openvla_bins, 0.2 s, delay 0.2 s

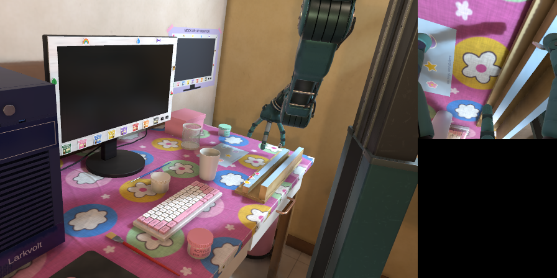R 238 9 1348, -19 94 29, 69 34 -64, 148, tips 0 -84 152, 73 42 152, -73 42 153. Base. Camera 548, 11 -93 -36

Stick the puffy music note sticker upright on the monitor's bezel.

133 130 131 128 128 128 255 128 128 128 128 128 128 128 128 128 128 128 128
